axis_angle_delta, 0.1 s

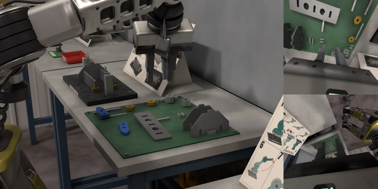R 399 -278 1128, -4 40 -92, -100 -8 1, 30. L 491 277 957, 0 0 -100, -30 95 0, 30. Base. Camera 294 -1198 1395, 7 95 -32, 100 -8 -4

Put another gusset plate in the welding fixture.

right position: 0.0 0.0 0.0; rotation: 0.98 0.20 0.09 0.1
left position: 2.8 -4.6 0.1; rotation: -0.25 -0.97 -0.06 0.3
base: 0.0 0.0 0.0
